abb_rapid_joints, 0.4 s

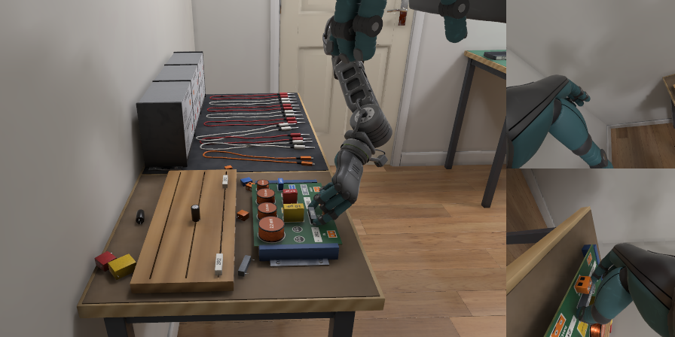R joints -17 41 -59 117 -52 -42 17, 274 -101 39, 64 -29 -71, 41 91 0, 27, tips 15 17 125, 15 74 126, 7 45 64, -10 43 57. L joints 49 60 -30 135 58 -100 53, 449 242 459, 0 0 -100, -100 0 0, 96, tips 15 12 123, 21 -106 124, 4 -106 125, -12 -107 122. Torso joints 483. Base. Camera 702 497 514, -38 -81 -45, -90 43 -1
T_ROB_R: MoveAbsJ [-16.6,41.4,-59.1,117.0,-51.6,-42.3,17.1], vmax, fine, tool0;
T_ROB_R: g_MoveTo 27.0;
T_ROB_R: Set_thumb [15.2,17.2,124.5];
T_ROB_R: Set_index [15.0,73.9,125.6];
T_ROB_R: Set_middle [6.7,44.5,64.5];
T_ROB_R: Set_ring [-10.0,42.9,57.1];
T_ROB_L: MoveAbsJ [48.8,60.0,-29.6,135.3,58.4,-100.3,53.4], vmax, fine, tool0;
T_ROB_L: g_MoveTo 96.0;
T_ROB_L: Set_thumb [15.1,12.0,123.1];
T_ROB_L: Set_index [21.1,-105.7,124.2];
T_ROB_L: Set_middle [4.0,-106.2,125.3];
T_ROB_L: Set_ring [-12.5,-106.9,121.5];
Set_torso [482.8];
Set_base [0.0,0.0,0.0];

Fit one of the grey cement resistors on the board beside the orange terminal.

T_ROB_R: MoveAbsJ [-16.6,41.3,-59.1,116.9,-51.7,-42.2,17.2], vmax, fine, tool0;
T_ROB_R: g_MoveTo 34.2;
T_ROB_R: Set_thumb [14.8,11.4,124.6];
T_ROB_R: Set_index [14.8,79.6,125.7];
T_ROB_R: Set_middle [6.7,44.5,63.5];
T_ROB_R: Set_ring [-10.0,42.9,56.5];
Set_base [0.1,0.1,0.0];
